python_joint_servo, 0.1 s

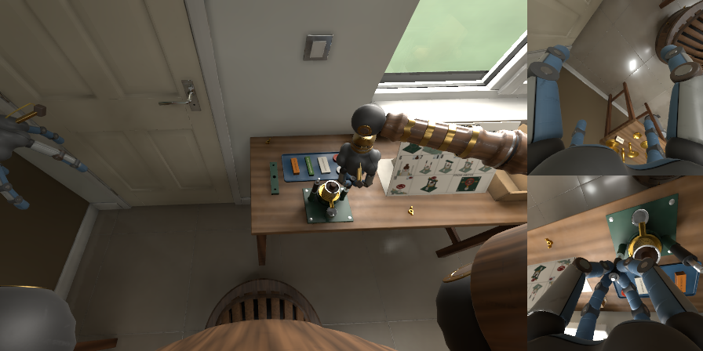R joints 67 79 -107 124 68 -92 30, 515 -342 156, -4 -17 -98, 87 49 -12, 15, tips 0 -17 179, 18 0 179, 1 17 179, -16 0 179. L joints -90 -66 109 111 73 -115 103, 500 609 316, 0 0 -100, 0 -100 0, 195, tips 0 110 179, 110 0 179, 0 -110 179, -110 0 179. Torso joints 384. Base. Camera 105 -3 854, 54 -3 -84, -5 -100 0
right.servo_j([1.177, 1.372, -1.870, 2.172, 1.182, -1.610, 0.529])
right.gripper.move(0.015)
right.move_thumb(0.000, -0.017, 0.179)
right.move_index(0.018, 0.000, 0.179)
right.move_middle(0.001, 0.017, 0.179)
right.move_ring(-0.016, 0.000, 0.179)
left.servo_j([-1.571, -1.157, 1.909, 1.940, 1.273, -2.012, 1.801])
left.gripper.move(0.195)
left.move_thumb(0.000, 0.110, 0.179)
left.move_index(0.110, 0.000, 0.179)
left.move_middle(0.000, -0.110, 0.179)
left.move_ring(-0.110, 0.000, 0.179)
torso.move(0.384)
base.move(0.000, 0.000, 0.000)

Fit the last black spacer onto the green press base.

right.servo_j([1.177, 1.357, -1.898, 2.158, 1.151, -1.589, 0.527])
right.gripper.move(0.000)
right.move_thumb(0.000, -0.007, 0.173)
right.move_index(0.002, 0.002, 0.171)
right.move_middle(0.001, 0.003, 0.171)
right.move_ring(0.001, -0.002, 0.170)
